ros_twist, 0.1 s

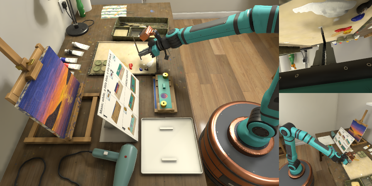R 650 -489 58, 79 -29 -53, 34 94 0, 5. Base. Camera 811 361 763, -10 -62 -78, -98 21 -4

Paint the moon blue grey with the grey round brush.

twist: {linear: {x: 0.005, y: 0.016, z: 0.000}, angular: {x: 0.00, y: 0.00, z: 0.00}}
gripper: {position: 0.000}
cmd_vel: {linear: {x: 0.000, y: 0.000}, angular: {z: 0.00}}
